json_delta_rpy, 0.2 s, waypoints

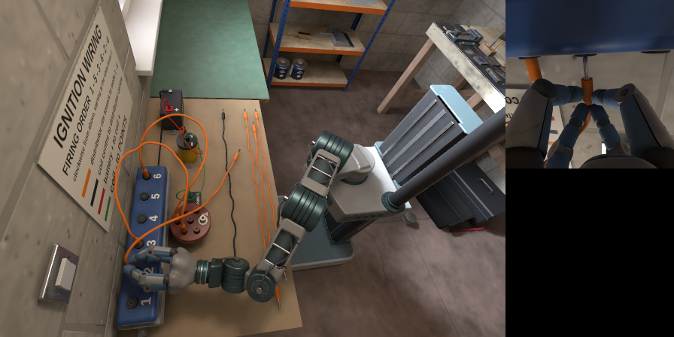R 822 302 1000, 98 -20 0, 13 64 75, 18, tips 0 -24 156, 16 0 157, 0 13 159, -14 0 160. Base. Camera 638 479 1715, -20 -53 -83, -98 15 14

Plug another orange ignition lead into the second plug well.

{"arm": {"position": {"x": 0.0, "y": 0.8, "z": -10.4}, "rotation": {"roll": -0.1, "pitch": 0.3, "yaw": 0.0}, "grip": 0.01, "thumb": {"thumb_x": 0.0, "thumb_y": 1.6, "thumb_z": -0.2}, "index": {"index_x": -8.2, "index_y": 0.0, "index_z": -3.6}, "middle": {"middle_x": 0.0, "middle_y": -13.5, "middle_z": -6.6}, "ring": {"ring_x": 14.3, "ring_y": 0.0, "ring_z": -7.3}}}
